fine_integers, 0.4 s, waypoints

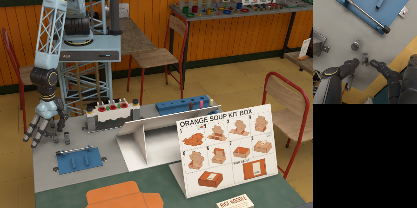R 626 -69 865, 0 1 -100, 71 -71 -1, 30, tips 0 -28 176, 30 123 158, 0 25 178, -30 123 159. Base. Camera 1815 248 1786, -83 10 -55, 9 99 3
62618,-6908,86482,-28971,-11975,-15,2959,0,-2769,17609,3034,12317,15843,0,2520,17830,-3035,12277,15878,0,0,0

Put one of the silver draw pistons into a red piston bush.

62637,-6898,86500,-28972,-11979,-32,468,0,-2002,17607,3034,12522,15647,0,1735,17833,-3034,12524,15638,6,5,0
